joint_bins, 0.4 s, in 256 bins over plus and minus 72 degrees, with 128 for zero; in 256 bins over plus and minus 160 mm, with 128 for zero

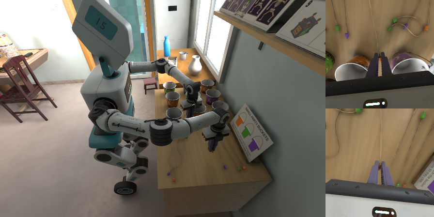R joints 100 31 -112 60 -77 80 -74, 600 -285 66, 2 -5 -100, 98 18 1, 10. L joints 95 -3 -100 58 -81 86 -13, 521 -35 66, -1 4 -100, -96 -28 0, 10. Torso joints 266. Base. Camera 322 -734 799, 2 75 -67, 100 -6 -4

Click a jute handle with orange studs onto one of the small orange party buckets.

139 126 131 134 136 138 124 0 137 127 135 121 134 136 135 0 128 128 128 128
